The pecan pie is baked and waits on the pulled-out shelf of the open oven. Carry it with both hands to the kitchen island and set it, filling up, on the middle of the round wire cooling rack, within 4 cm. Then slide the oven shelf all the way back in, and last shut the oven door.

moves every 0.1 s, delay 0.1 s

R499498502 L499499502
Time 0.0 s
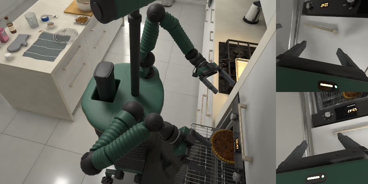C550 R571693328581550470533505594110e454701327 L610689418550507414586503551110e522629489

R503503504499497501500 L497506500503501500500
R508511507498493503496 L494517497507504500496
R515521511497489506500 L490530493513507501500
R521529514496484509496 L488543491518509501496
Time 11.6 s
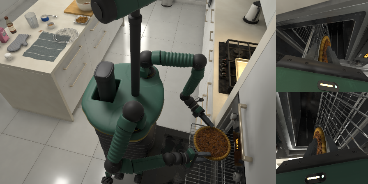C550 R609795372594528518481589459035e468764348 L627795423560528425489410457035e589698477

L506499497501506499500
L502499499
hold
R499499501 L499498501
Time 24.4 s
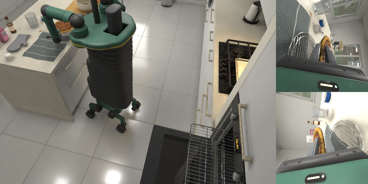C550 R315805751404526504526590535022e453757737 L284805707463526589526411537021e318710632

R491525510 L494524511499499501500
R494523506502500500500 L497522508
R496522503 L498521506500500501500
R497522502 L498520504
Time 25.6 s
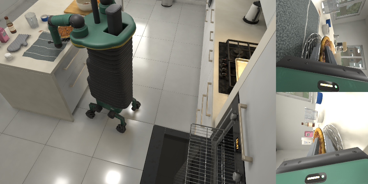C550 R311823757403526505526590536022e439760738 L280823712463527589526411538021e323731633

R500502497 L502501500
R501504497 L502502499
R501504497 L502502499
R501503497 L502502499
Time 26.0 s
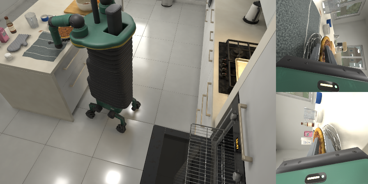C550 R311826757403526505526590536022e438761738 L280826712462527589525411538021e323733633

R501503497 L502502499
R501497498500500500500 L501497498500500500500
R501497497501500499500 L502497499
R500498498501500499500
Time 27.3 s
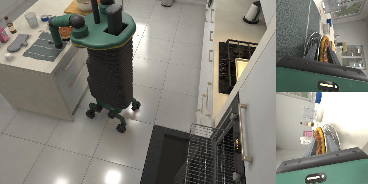C550 R311826757404527505526589537036e438761738 L280826713463527589526411538037e324733633

R516494497 L506494485
R523491498 L510490479
R525487497 L510486477
R521478497 L508478480
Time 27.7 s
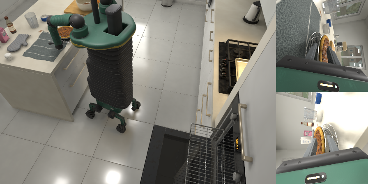C550 R319823756404527505527589537036e447759737 L283822705462527589526411538037e320728631

R515467498 L506467485
R510457499 L504457489
R509451498 L504451491
R509449498 L504449492
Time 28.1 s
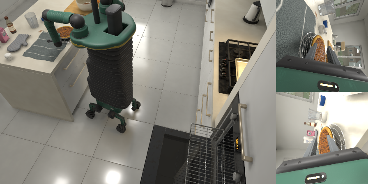C550 R324807756404527505527589537036e458752739 L285807700462527588525411538037e316710630

R510451498 L504450491
R508458498 L503457492
R506467498500500501500 L502467494
R503480498 L501479496
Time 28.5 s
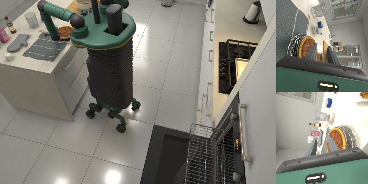C550 R328790756404527505527589537036e466744740 L287789697462527589526411538037e316693628

R501490499 L501490498
hold
hold
hold
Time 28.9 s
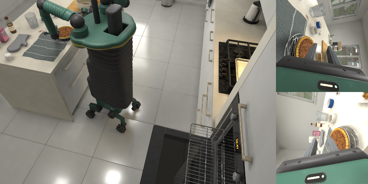C550 R328788756404526505526589537036e467743740 L287787697463527589526411538037e317691627

B500500499
B499499496
B497498491
B495496486
B494495482
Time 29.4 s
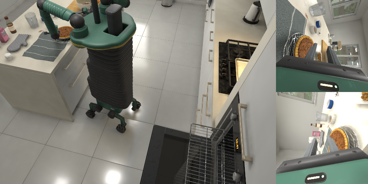C550 R331788757404526507527589536036e471743739 L289787700464527589526411537037e318691630

B492495478
B490494474
B489493469
R501498498 B488492465
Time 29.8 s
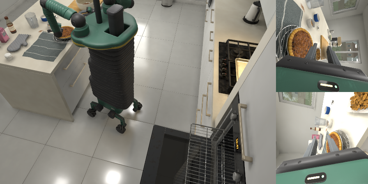C550 R345788764405526514530589534036e484743736 L299787710471527592529411535037e323691639

B487491461
B485490457
B484489453
B482488449
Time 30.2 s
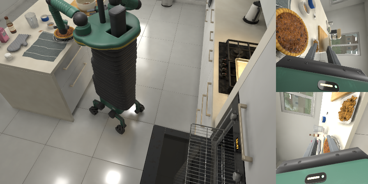C550 R370788773407526525534589530036e505743727 L317787725483527595533411531037e333691652

B481487446
B480487443
B478487439
B477486436
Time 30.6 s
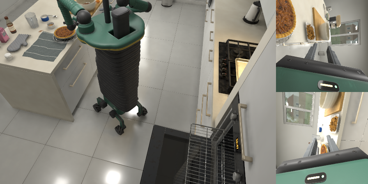C550 R405788781413526541538589524036e531743712 L345787742499527596538411525037e348691668

B476485433
B476484431
B474484428
B473483425
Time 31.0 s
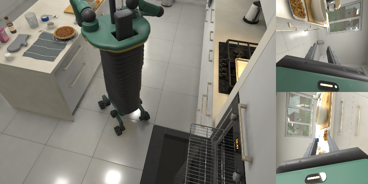C550 R449788782423526558542589516036e558743688 L382787756519527594542411517037e370691683

B473483423
B472483422
B471483420
B471482418
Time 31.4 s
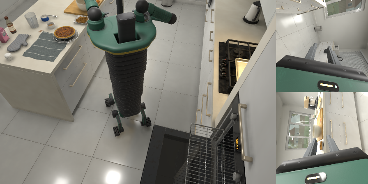C550 R498788772439526574545589505036e582743654 L427787763540527587545411507037e399691694

B471482417
B470481416
B469481415
B469481414
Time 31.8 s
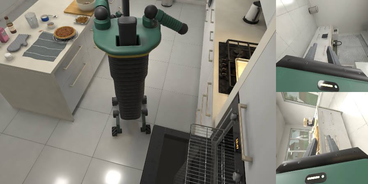C550 R546788748460526588545589494036e598743612 L476787758561527574545411495037e431691699

B469481413
B469481413
B469482414
B469482415
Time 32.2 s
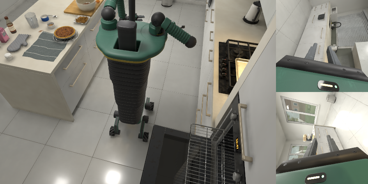C550 R589788711484526595541589482036e603743567 L523787739579527555543411483037e464691694

B469481415
B470481415
L498498499 B470482416
B471482418
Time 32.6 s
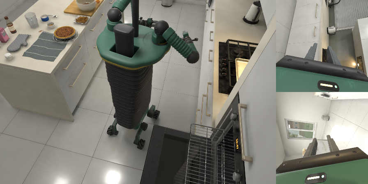C550 R619788666509526596535589472036e596743523 L563787709590527533537411472037e495691681

B471482419
B472483421
B472483423
B473483425
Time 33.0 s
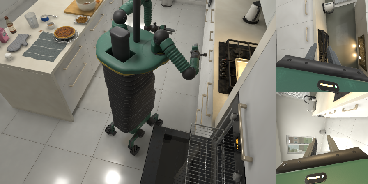C550 R637788617533526591527589464036e579743484 L593787673596527510529411464037e519691663

B474484427
B475485430
B476485432
B477485435
